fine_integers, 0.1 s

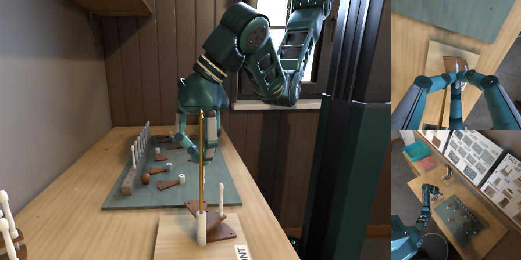R 448 367 159, 0 4 -100, -98 22 1, 1, tips 0 -7 152, 9 5 152, -8 5 152. Base. Camera 473 779 337, -3 -96 -28, -100 3 -1
44758,36691,15931,-19517,24310,421,110,0,-723,15165,867,501,15155,-805,465,15181,0,0,0

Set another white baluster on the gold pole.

44442,37549,15449,-19734,24608,406,45,0,29,14792,-151,-52,14574,210,-86,14584,-3,-1,2
